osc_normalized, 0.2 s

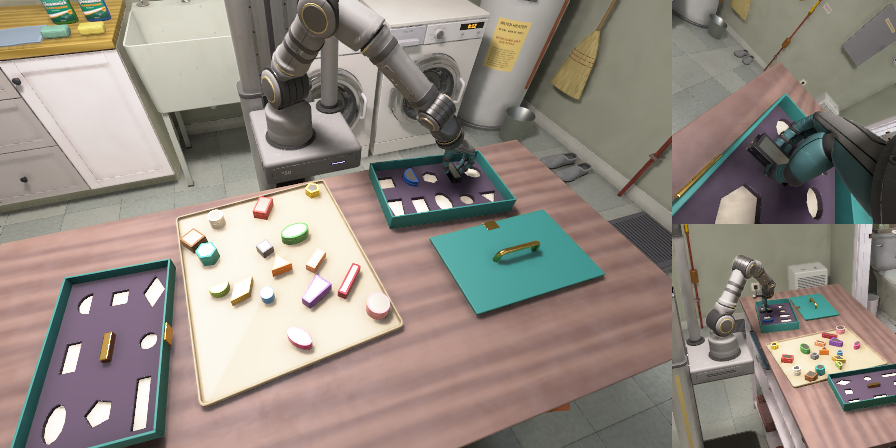R 346 384 893, 0 -1 -100, 11 99 -1, 23, tips 13 20 105, 20 56 106, 6 56 105. Base. Camera 905 -142 1478, -61 21 -76, 31 95 2

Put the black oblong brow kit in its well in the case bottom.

[0.000, 0.000, 0.000, 0.000, 0.000, 0.000, 0.34, -0.001, -0.014, 0.002, 0.001, 0.010, 0.002, 0.000, 0.011, 0.002, 0.000, 0.000, 0.000]
